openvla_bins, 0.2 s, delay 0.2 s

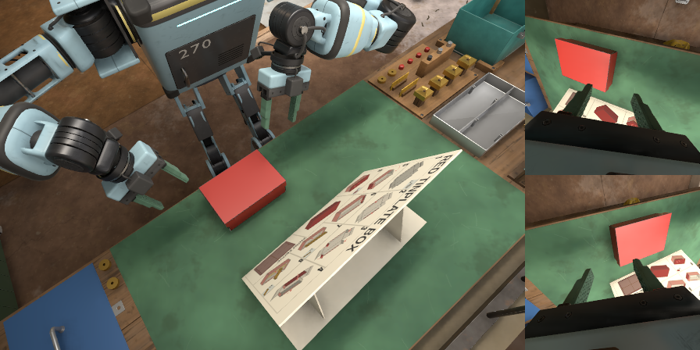R -199 34 651, 48 39 79, 68 -73 -4, 70. L 39 -133 722, -8 78 62, 83 -29 48, 70. Base. Camera 725, -10 -50 -86

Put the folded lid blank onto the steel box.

done
